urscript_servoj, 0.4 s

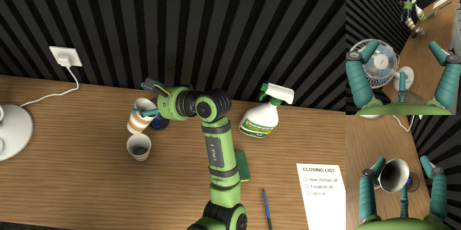R joints -12 52 55 105 -93 88 -79, 417 -501 217, 73 30 -61, 67 -46 58, 78. L joints 50 28 -17 79 123 -91 109, 505 96 312, -16 -98 -7, -96 17 -21, 102. Torso joints 797. Camera 103 -309 849, 33 -32 -89, -63 -77 4
servoj([-0.2069, 0.9062, 0.9604, 1.8322, -1.6148, 1.5372, -1.3769]) # right
rq_move(61) # right
servoj([0.8687, 0.4952, -0.2897, 1.3800, 2.1451, -1.5873, 1.9061]) # left
rq_move(0) # left
set_torso([0.797])

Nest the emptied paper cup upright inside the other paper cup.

servoj([-0.2756, 0.9157, 0.9606, 2.0658, -1.7911, 1.5356, -1.4713]) # right
rq_move(65) # right
